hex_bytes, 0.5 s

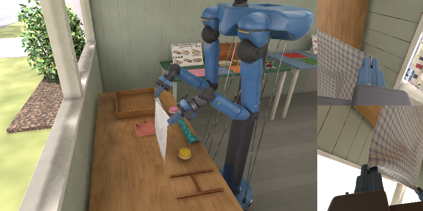R -25 586 1218, -55 52 -65, 82 49 -31, 2. L 49 585 909, -80 57 -18, -55 -82 -12, 2. Base. Camera 929, -1 48 88, 100 2 0

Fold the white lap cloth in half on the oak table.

8D29B278F83F7FF811F8480D6407787D17F77FBF41800800800
